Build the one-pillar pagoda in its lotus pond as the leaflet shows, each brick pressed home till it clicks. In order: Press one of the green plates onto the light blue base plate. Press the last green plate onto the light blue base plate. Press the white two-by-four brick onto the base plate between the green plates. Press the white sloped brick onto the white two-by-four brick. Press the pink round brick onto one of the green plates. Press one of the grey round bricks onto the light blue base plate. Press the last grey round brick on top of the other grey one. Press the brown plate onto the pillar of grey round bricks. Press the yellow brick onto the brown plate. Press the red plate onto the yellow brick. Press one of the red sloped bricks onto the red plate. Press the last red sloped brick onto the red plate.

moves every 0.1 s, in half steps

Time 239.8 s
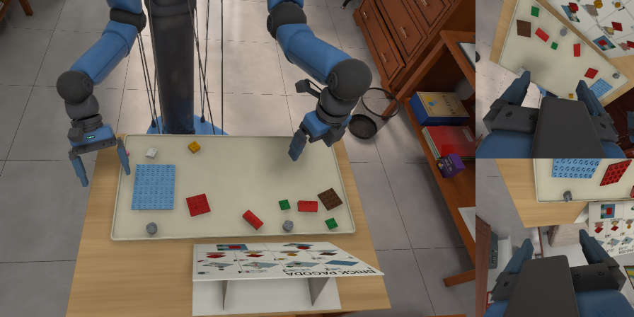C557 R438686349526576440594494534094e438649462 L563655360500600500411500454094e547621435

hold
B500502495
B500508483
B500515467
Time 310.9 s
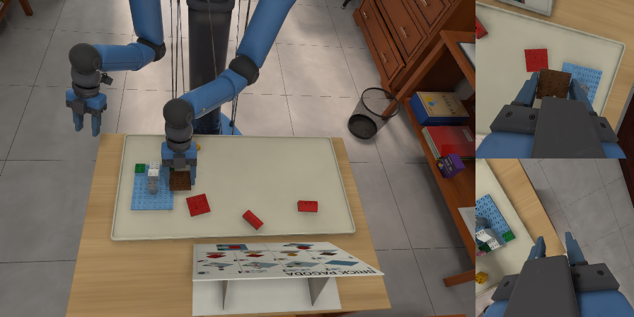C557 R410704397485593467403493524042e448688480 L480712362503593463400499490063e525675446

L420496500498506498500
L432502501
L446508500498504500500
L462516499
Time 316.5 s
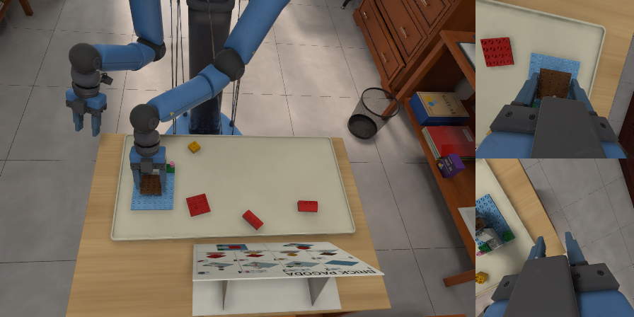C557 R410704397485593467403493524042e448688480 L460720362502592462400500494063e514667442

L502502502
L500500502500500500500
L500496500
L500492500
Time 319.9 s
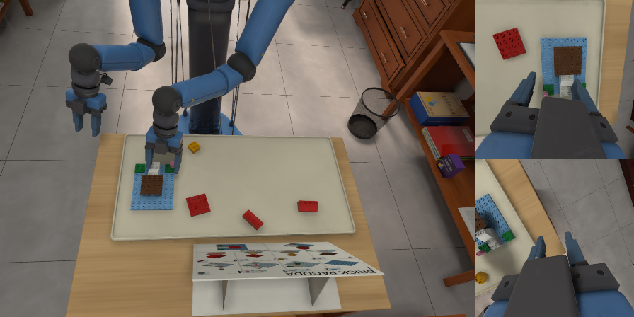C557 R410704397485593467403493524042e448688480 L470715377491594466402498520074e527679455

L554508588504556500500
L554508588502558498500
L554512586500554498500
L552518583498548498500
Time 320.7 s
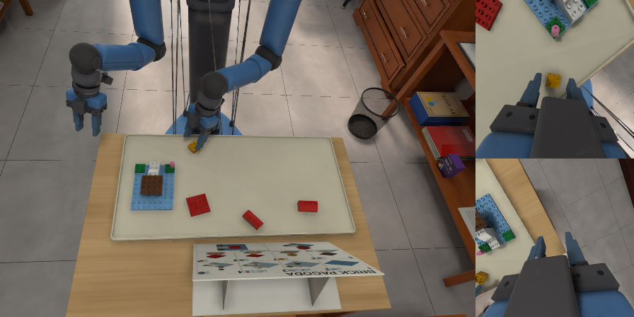C557 R410704397485593467403493524042e448688480 L489723407475594476432500573052e551688481

L500514500
L500504500
hold
hold
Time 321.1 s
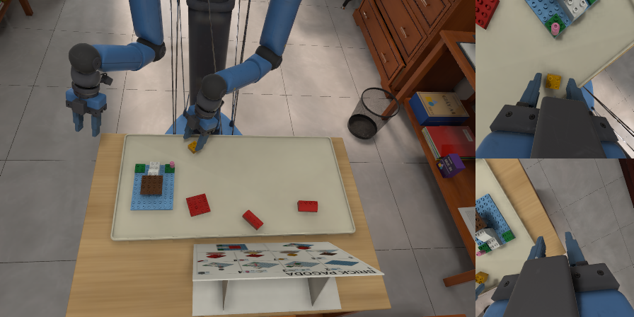C557 R410704397485593467403493524042e448688480 L488725407475594476432500573052e551688482

L502516500
L502532500
L502532502
L500524500500500500460
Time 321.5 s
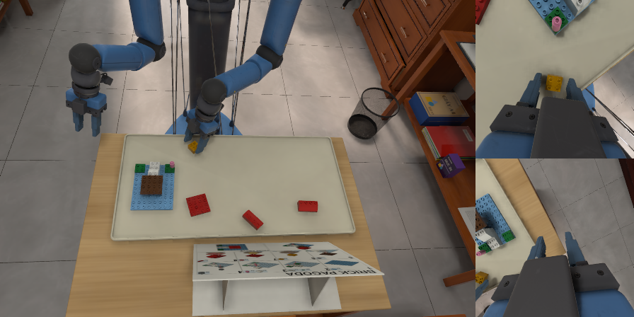C557 R410704397485593467403493524042e448688480 L489730407475594477432500573052e552688483

L500512500500500500460
L500502500500500500460
hold
hold
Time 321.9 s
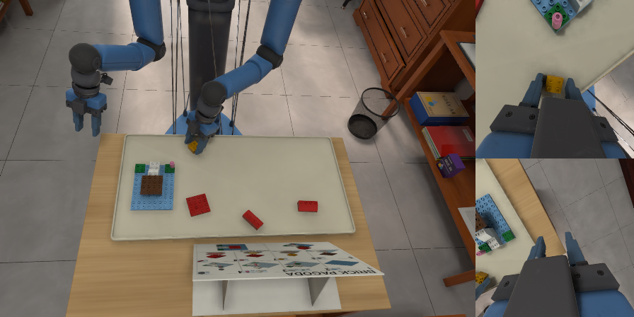C557 R410704397485593467403493524042e448688480 L489732407475594477432500573039e552688483

L500500500500500500461
hold
hold
L500496500
L498474496500498500500
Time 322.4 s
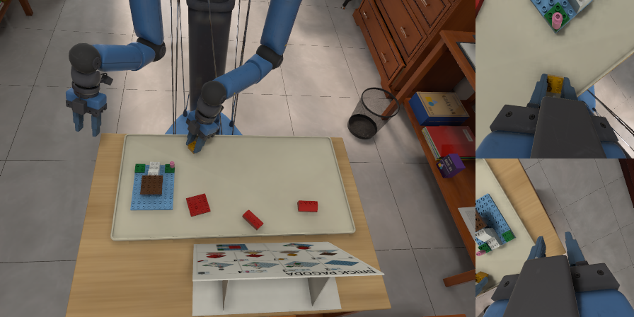C557 R410704397485593467403493524042e448688480 L489731407475594477432500573030e552688483

L491450487500494500500
L473442462502480502500
L458446437502464504500
L449458423502454502500
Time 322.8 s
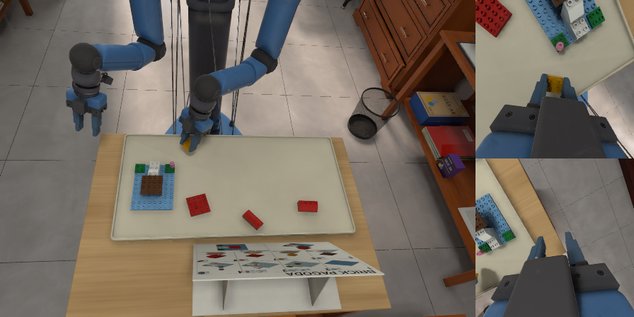C557 R410704397485593467403493524042e448688480 L483720399478594474421498561030e545687474

L444470418502448502500
L444474416502444502500
L446474418500444500500
L451478423500450498500
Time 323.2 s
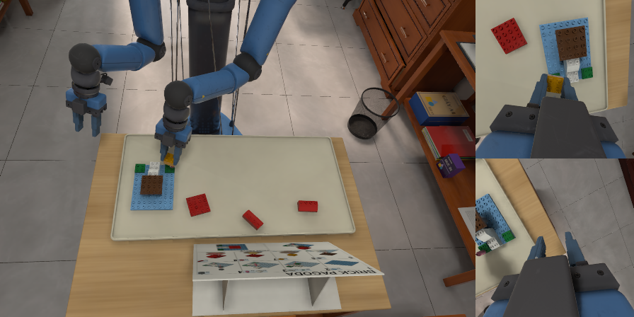C557 R410704397485593467403493524042e448688480 L471714380490594468403498524030e528680456

L455484431498458498500
L464490442498468498500
L471496454498478498500
L478506467498486498500
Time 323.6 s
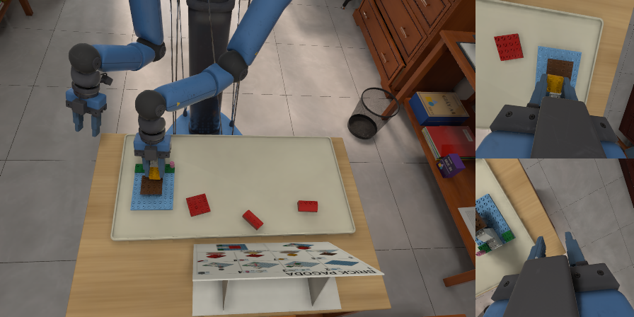C557 R410704397485593467403493524042e448688480 L462712367500594466400500498030e516670444

L485512479498492500500
L493520488
L498524494500500500500
L500516500
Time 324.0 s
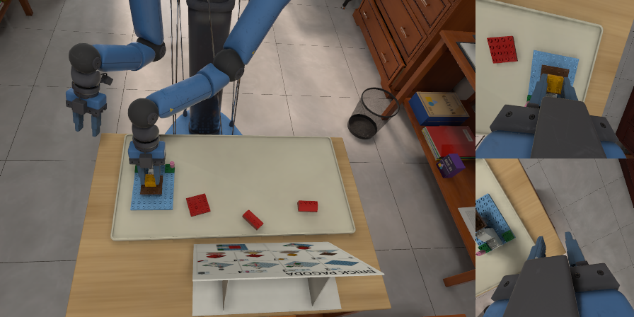C557 R410704397485593467403493524042e448688480 L460716363502594466400500494030e513667442

hold
hold
hold
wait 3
L500504498
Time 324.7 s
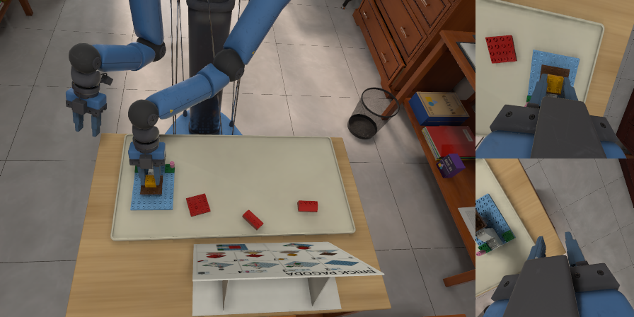C557 R410704397485593467403493524042e448688480 L460716363502594466400500494030e514667442

L500506498
L500506500
L500508500
L500508500
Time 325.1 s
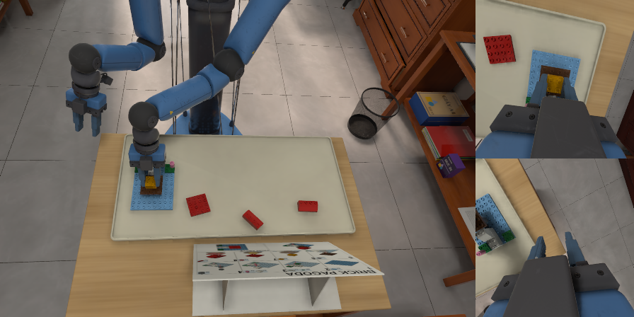C557 R410704397485593467403493524042e448688480 L460718363502594466400500494030e514667442

L500510502502500500500
L502514502
L504520502504500500500
hold
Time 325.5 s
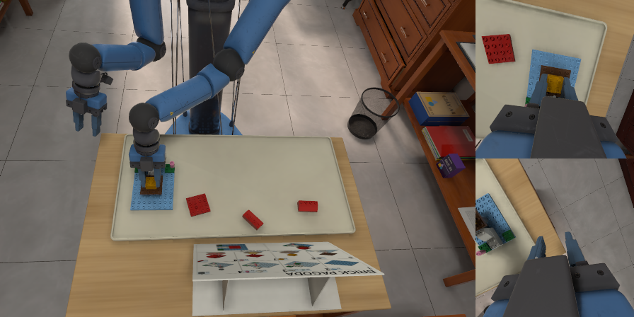C557 R410704397485593467403493524042e448688480 L460719363502594466400500494031e513666441

hold
hold
L502508502
L500502502500500500511
L500500502
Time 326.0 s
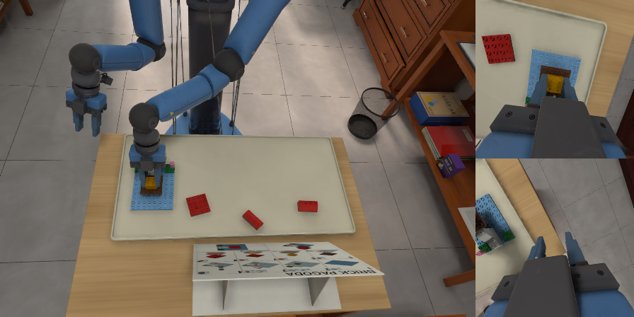C557 R410704397485593467403493524042e448688480 L460719363502594466400500494030e514667441

hold
hold
R504498500500500500540 L500494500
R521496491500498500540 L506472500
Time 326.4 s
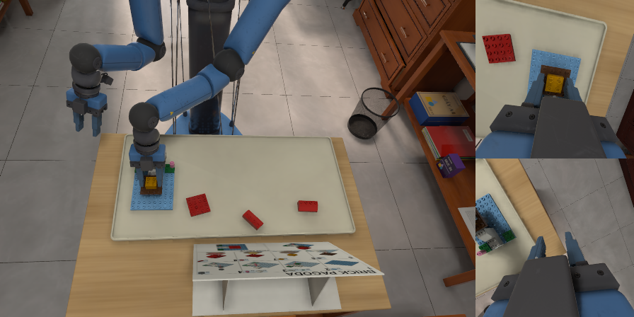C557 R411703397485593467403493524042e448688480 L460718363502594466400500494041e514667442

R543496477500494500540 L520452499
R568500465502490498540 L554458496
R585506456502486496539 L588472494500502502540
R591510454500484496500 L604490493500502502540
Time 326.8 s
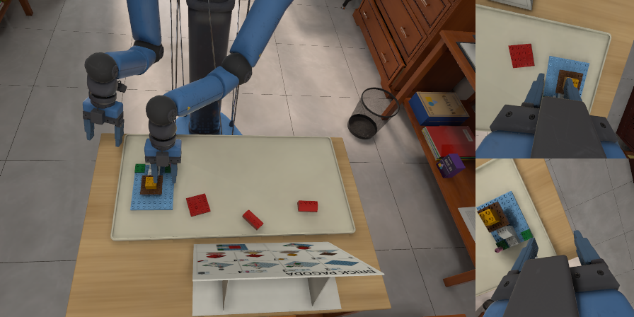C557 R424704390489594467402494517074e446688477 L471710363501594466400499495041e520671443

R593512454500484496500 L608500493500502502540
R591512454500482496500 L606506493500500500537
R589510452500480496500 L606506495500500500500
R589512452500480496500 L606506493
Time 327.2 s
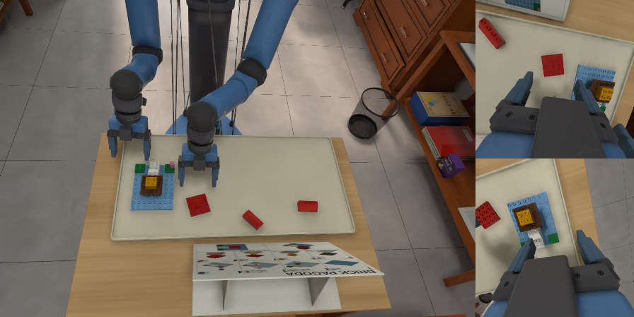C557 R447707378496594466400496502084e446688470 L498711361499594466400498496084e533678448

R591512454500482496500 L606506493500502500500
R591510454500480496500 L606506493
R591510454500480498500 L606506493
R591512454500482498500 L606506493498500500500
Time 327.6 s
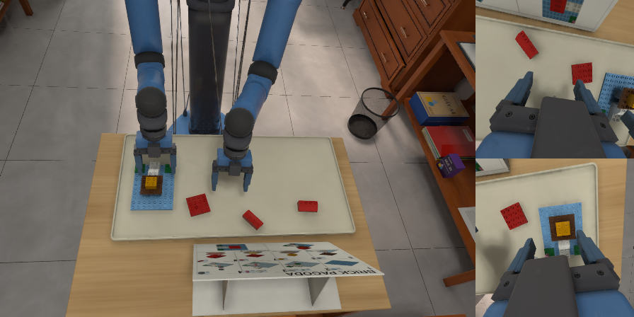C557 R467710368502594466401498487084e449687460 L522712359498594466400497497084e543681452

R591512454500482496500 L606506493
R589510454500482498500 L606504493498502498500
R587514454500482498500 L606506493498502498500
R585526456500484498500 L608506493498500498500
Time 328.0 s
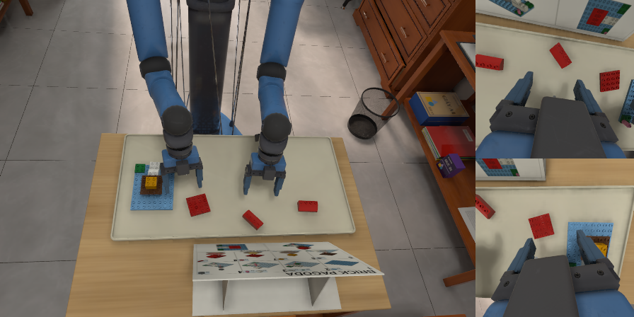C557 R487713357508594468403499474084e456683449 L546714358498594465400497498084e551683454

R575538461498486498500 L608504493498500498500
R550546472498490498500 L606504493496500498500
R525550486500494498500 L606506493496500496500
R508540495 L604510495498500496500
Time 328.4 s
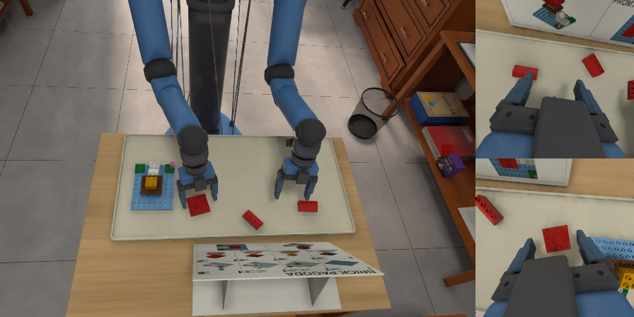C557 R497723352511594468405500468084e460681444 L570715356499593462400498499084e558683454

R500526500 L600514493498500496500
R498512502 L580528495
L554540498498500498500
L526536498
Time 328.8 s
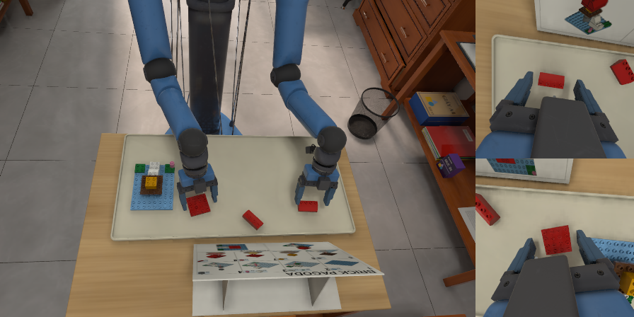C557 R497726352511594468405500468084e460681444 L586722355500592461400500499084e563682453

R498500500 L506526500
hold
L498502502
hold
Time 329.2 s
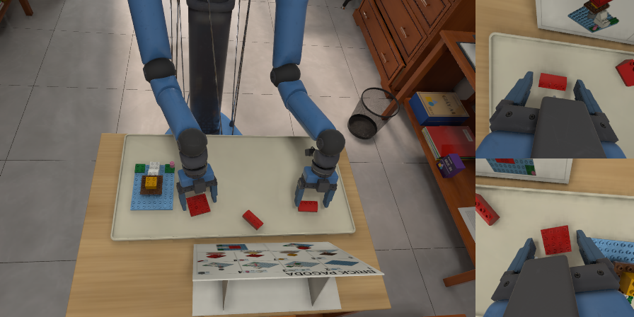C557 R497726352511594468405500468084e460681444 L586724355500592461400500499084e563682454

hold
R500516500 L500500500
R498530500
R498532500
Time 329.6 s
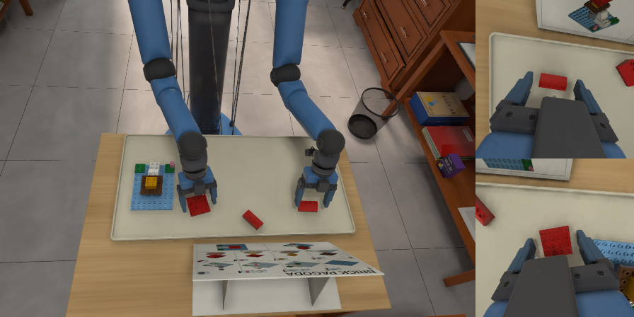C557 R497730352511594468405500468084e460681444 L586725355500592461400500499084e563682454

R498526500
R500514500
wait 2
R500498500500500500460
R500500500500500500460
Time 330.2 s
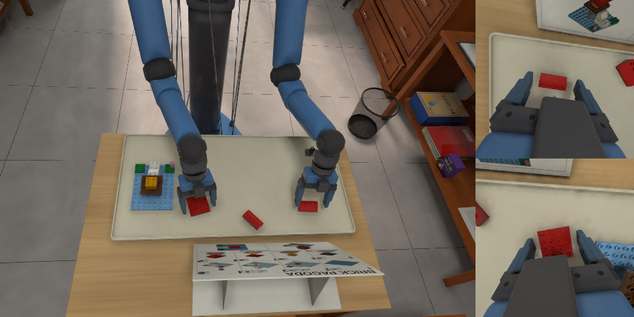C557 R497733352511594468405500468084e460681445 L586724355500592461400500499084e563682454

R500500500500500500460
hold
R500498500500500500460
R500498500500500500460
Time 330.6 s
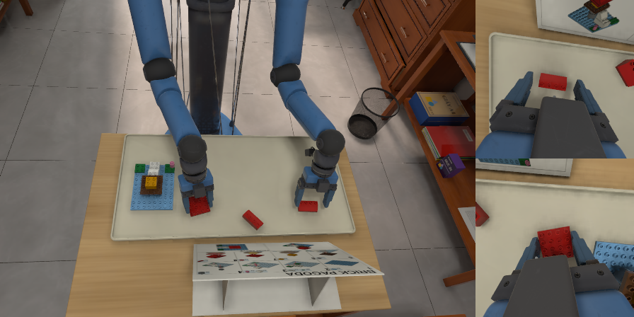C557 R497733352511594468405500468063e460681444 L586724355500592461400500499084e563682454

R498494500500500500490
R498474500500500500490
R492452503500502500490
R472436508500506500500
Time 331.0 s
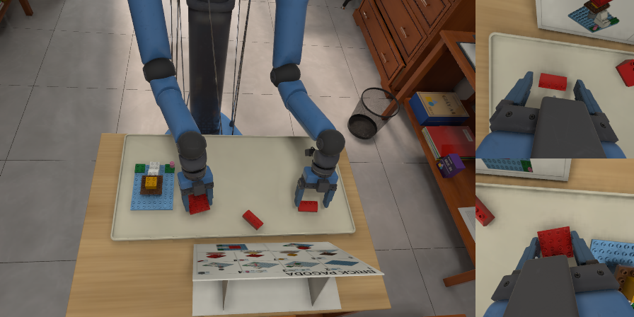C557 R496727352511594468405500468063e459681444 L586725355500592461400500499084e563682454

R451432515500512500500
R433438521500516500500
R423448521500518500500
R419456524502518500500
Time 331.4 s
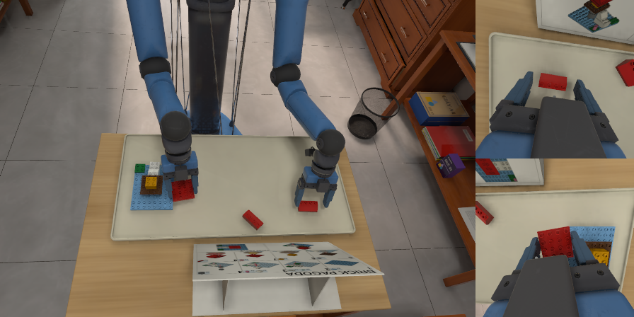C557 R482714356508594466402500479063e455683448 L586724355500592461400500499084e563682454

R421460521502518500500
R429470521500516502500
R439480518500512502500
R451492513500510502500
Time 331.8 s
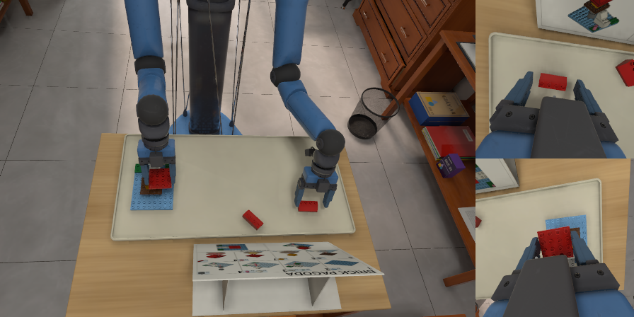C557 R467707361503594466400500490063e451685452 L586724355500592461400500499084e563682454

R463502511
R474512508500504500500
R486522505
R494528502
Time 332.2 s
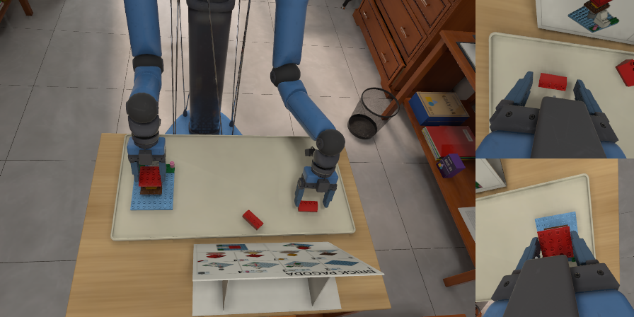C557 R461709362502594466400500494063e449686455 L586724355500592461400500499084e563682454

R498526500
R500516500
hold
hold
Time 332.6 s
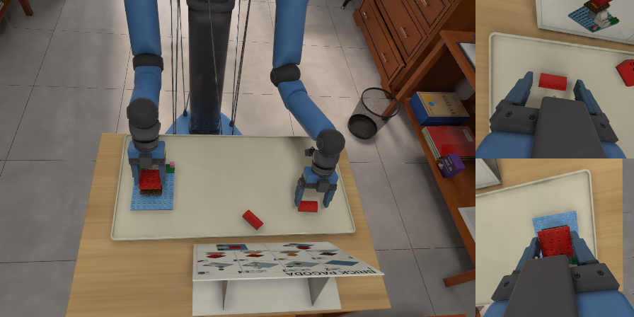C557 R460713362502594466400500494063e449686457 L586724355500592461400500499084e563682454

R500498500
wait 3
R498502500500502500500
R498506498
R500508498
R500508500
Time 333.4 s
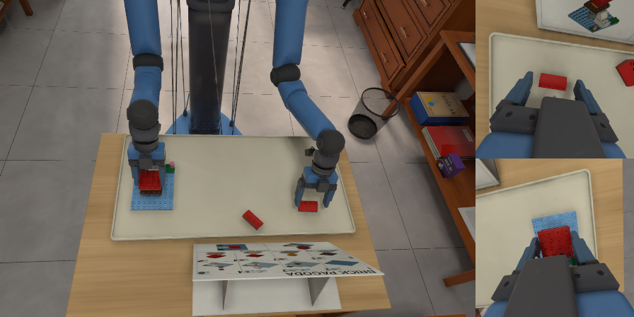C557 R460714362502594466400500495063e449686456 L586724355500592461400500499084e563682454

R500510502
R500510502502500500500
R498514502
R498518502504500500500
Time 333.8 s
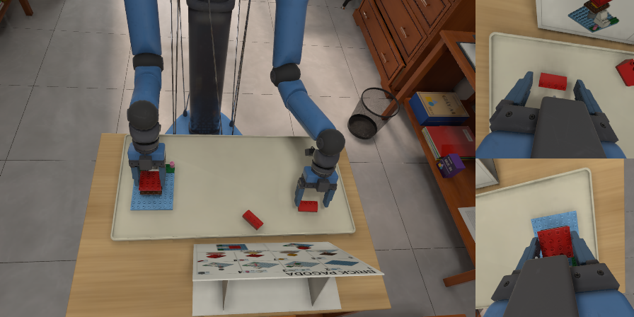C557 R460715362502594466400500495063e449686457 L586724355500592461400500499084e563682454

R498516504
hold
hold
R500506500 L500518498
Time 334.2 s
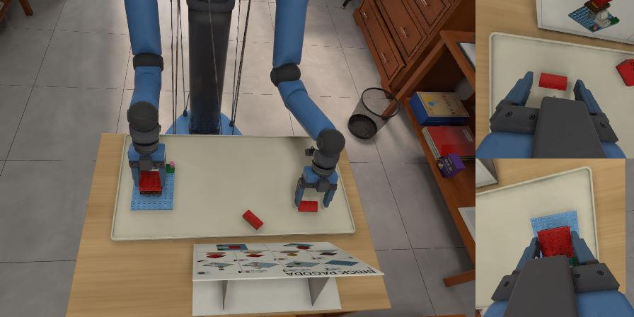C557 R460716362502594466400500495063e449686457 L586724355500592461400500499084e563682454

R500500500500500500500 L500534496
L500536496
L500528498
L500514500
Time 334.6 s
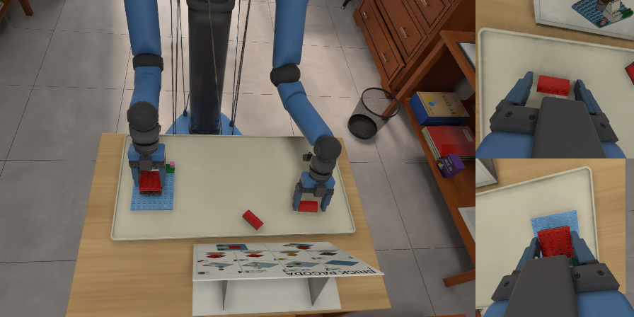C557 R460716362502594466400500495063e449686457 L586732354500592461400500499084e563682454

L500504502
hold
R500500500500500500511 L500500500500500500460
L500500500500500500460
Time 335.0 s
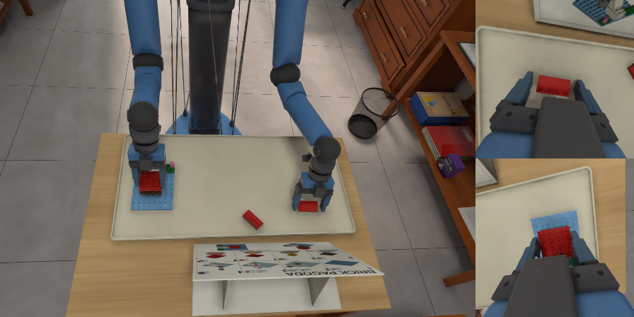C557 R460716362502594466400500495064e449686457 L586732354500592461400500499084e563682454

L500498500500500500460
L500498500500500500460
L500500500500500500460
L500500500500500500490
R498494500 L500496500500500500490
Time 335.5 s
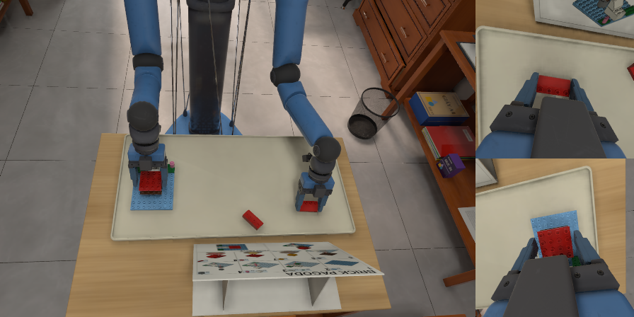C557 R460716362502594466400500495074e449686457 L586732354500592461400500499063e563682454

R494472502500502500500 L496474500500500500490
R485452511500504500500 L486450501
R456454531500510500500 L454444503502500500500
R429466549500520500500 L422450505502498502500
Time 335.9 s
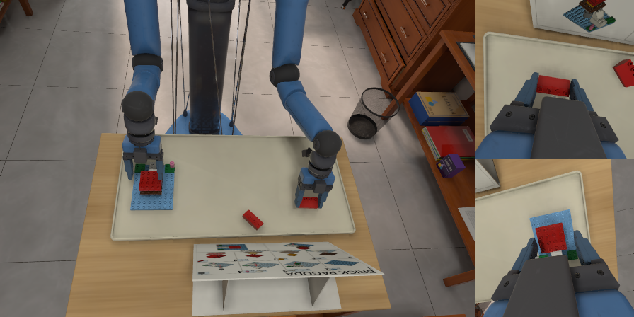C557 R455708365500594466400500499074e448686457 L581724354500592461400500499063e562682454

R414480558500526498500 L404466505504498502500
R408490560500528498500 L398480505504500502500
R410496560500530500500 L396486503504500504500
R410498560500532500500 L396488503
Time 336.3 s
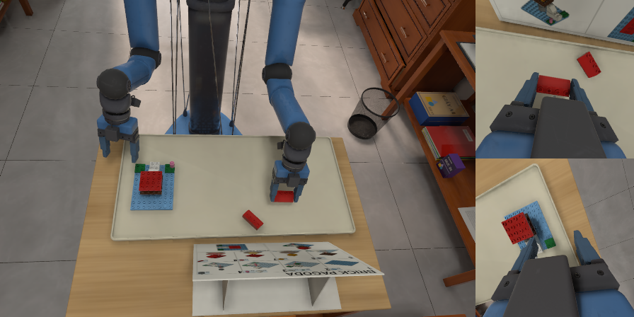C557 R436704378495594466402502520074e445688468 L559718356500593464400499498063e555683454

R410498562500532500500 L398488503502500502500
R410498562498532502500 L396488503502500502500
R416498556498528502500 L396486503
R423498549500524502500 L396486505502500502500
